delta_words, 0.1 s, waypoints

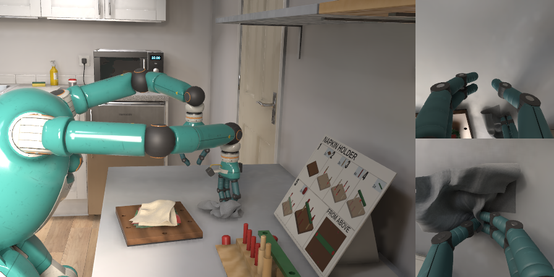R 82 542 1453, 0 100 0, -51 0 86, 0, tips 0 -15 144, 12 -1 145, -12 -2 145. L -40 451 1633, 0 100 1, 99 0 15, 24, tips 0 21 145, 12 -20 146, -12 -20 146. Base. Camera 559, 1 22 98, 100 -3 0

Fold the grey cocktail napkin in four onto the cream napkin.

R up 9 near 1 tipnear 1t500510495i500492496m500492496 L right 0 tipaway 0 close 1t500500500i500499501m500500501 B500500500
